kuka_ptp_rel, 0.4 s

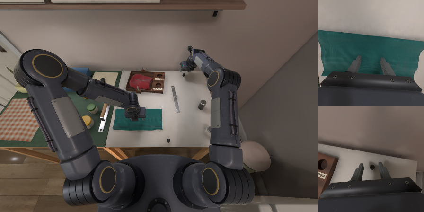R joints 2 73 -1 36 -13 42 -15, 788 -191 64, 48 13 -87, 26 -96 0, 44. L joints 6 46 20 120 -78 36 79, 408 128 15, 14 0 -99, 1 -100 0, 58. Torso joints 497. Base. Head 0 57. Camera 43 0 717, 54 0 -84, 0 -100 0

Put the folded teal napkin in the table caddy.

R: PTP_REL {A1 -0.01, A2 0.01, A3 0.00, A4 -0.05, A5 0.00, A6 0.05, A7 0.01}
L: PTP_REL {A1 0.14, A2 -0.11, A3 -0.01, A4 0.09, A5 -0.18, A6 -0.19, A7 -0.28}
L: GRIP(41.4)
